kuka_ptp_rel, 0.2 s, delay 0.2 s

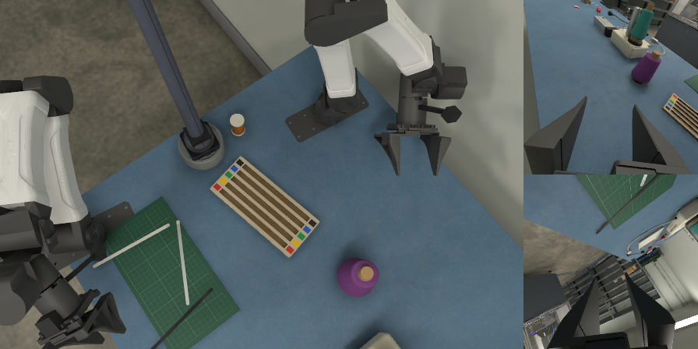R joints -22 -60 154 30 66 8, 277 -306 967, 85 10 -51, 10 93 34, 46. L joints -58 -17 154 39 27 98, 292 351 954, 77 -44 -46, -47 -88 6, 75. Camera 378 -57 1772, -27 15 -95, 49 87 0

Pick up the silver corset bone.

R: PTP_REL {A1 13.09, A2 6.00, A3 -4.53, A4 4.76, A5 10.87, A6 7.75}
R: GRIP(16.5)
